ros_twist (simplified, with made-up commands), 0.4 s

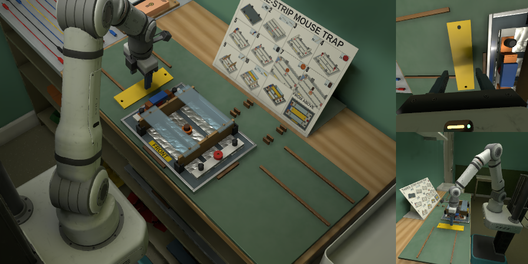R 439 314 79, -1 17 -99, 1 -99 -17, 62. Base. Camera -121 -663 1181, 39 49 -78, 77 -63 -1

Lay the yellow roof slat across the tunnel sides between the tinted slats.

twist: {linear: {x: -0.001, y: 0.006, z: -0.033}, angular: {x: -0.01, y: 0.00, z: 0.04}}
gripper: {position: 0.062}
cmd_vel: {linear: {x: 0.000, y: 0.000}, angular: {z: 0.000}}
